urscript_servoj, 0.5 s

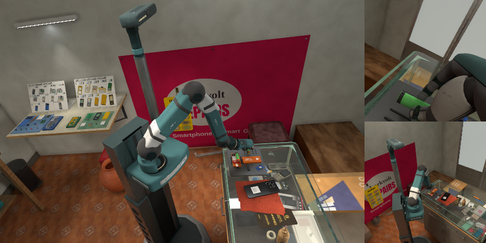R joints -55 41 125 -39 26, 347 468 1060, -4 41 -91, 80 56 22, 5, tips 16 32 125, 16 59 126, 7 45 64. Torso joints 838. Base. Camera 732 -439 2043, -55 57 -61, 78 61 -13
servoj([-0.9682, 0.7139, 2.1743, -0.6764, 0.4472])
rq_move(242)
set_thumb([0.016, 0.032, 0.125])
set_index([0.016, 0.059, 0.126])
set_middle([0.007, 0.045, 0.064])
set_torso([0.838])
set_base([0.000, 0.000, 0.0000])

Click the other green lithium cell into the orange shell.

servoj([-0.9665, 0.6458, 2.4359, -0.8467, 0.4434])
rq_move(255)
set_thumb([0.018, 0.047, 0.121])
set_index([0.018, 0.045, 0.121])
set_middle([0.007, 0.044, 0.063])
set_base([0.000, 0.000, 0.0001])
